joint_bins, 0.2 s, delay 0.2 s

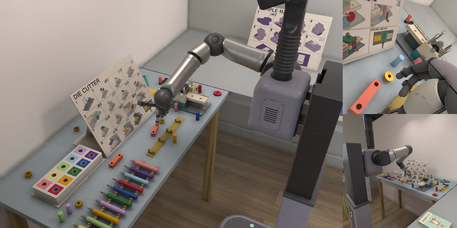R joints 105 2 57 86 -96 -89 159, 509 14 83, 16 5 -99, 28 -96 0, 45, tips 13 4 105, 18 77 106, 4 48 94, -8 34 55. Torso joints 764. Base. Camera -120 1081 1007, 38 -71 -59, -88 -47 0

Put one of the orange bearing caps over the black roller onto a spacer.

128 128 128 128 128 128 128 191 128 128 128 128 128 128 128 128 127 128 128 128 128 128 128 128
